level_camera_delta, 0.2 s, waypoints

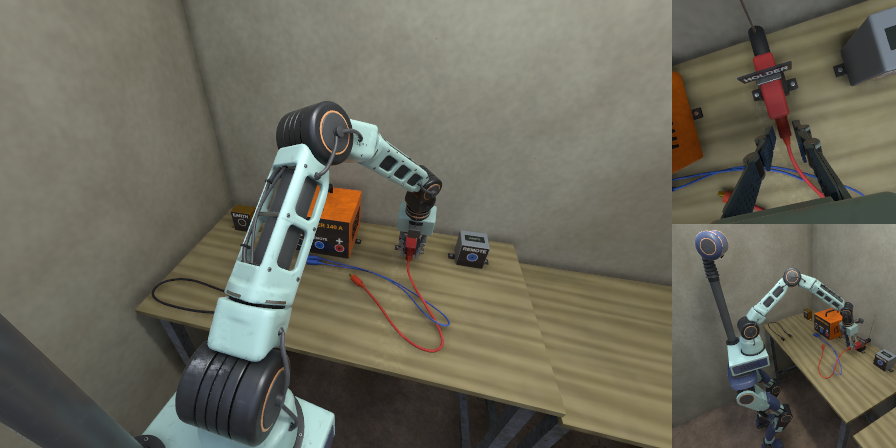R 223 630 702, 7 97 23, 96 0 -27, 32. Base. Camera 700, -1 60 80, 100 1 0

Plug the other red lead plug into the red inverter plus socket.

R497473491
